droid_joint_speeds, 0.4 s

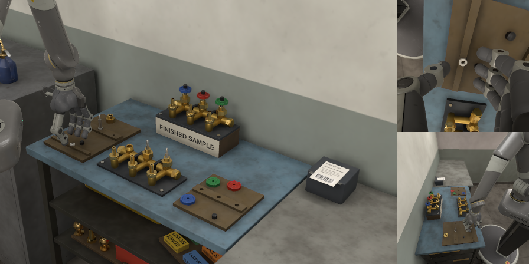R joints -52 29 1 133 -8 21 2, 292 312 61, 1 1 -100, 66 75 2, 41, tips 0 -33 176, 30 31 178, 0 31 178, -30 31 178. Torso joints 810. Base. Camera 324 -1283 917, 22 85 -48, 97 -24 2

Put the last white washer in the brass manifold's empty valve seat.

[0.00, 0.11, -0.01, 0.00, 0.02, -0.13, 0.04, 0.84, 0.000, 0.016, 0.000, 0.000, -0.013, 0.000, 0.000, -0.017, 0.000, 0.000, -0.013, 0.000, 0.000, 0.000, 0.000, 0.000]
